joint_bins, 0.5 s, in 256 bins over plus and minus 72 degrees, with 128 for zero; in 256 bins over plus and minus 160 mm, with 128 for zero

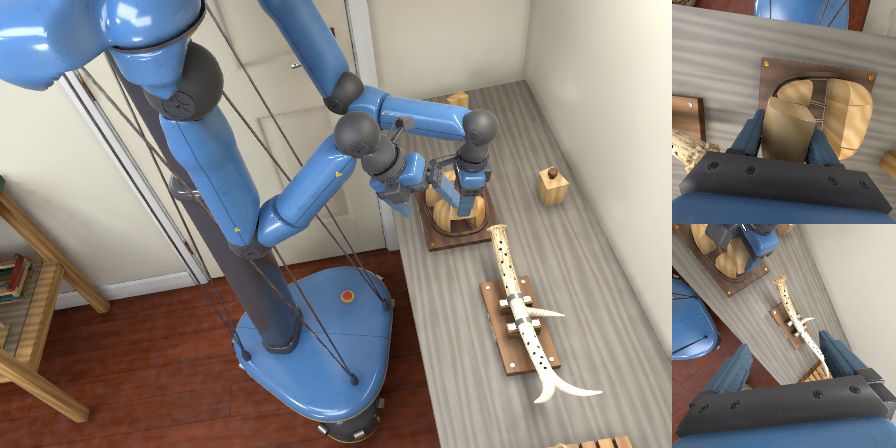R joints -11 -7 145 1 -110 108, 414 -150 333, 47 10 -88, 88 -15 46, 94. L joints -20 16 79 6 -101 32, 472 46 107, -15 -6 -99, -19 98 -3, 52. Torso joints 815. Base. Camera 480 -820 1130, -23 60 -77, 97 15 -17

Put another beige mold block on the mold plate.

128 128 128 128 128 128 255 128 129 110 128 144 126 125 128 128 128 128
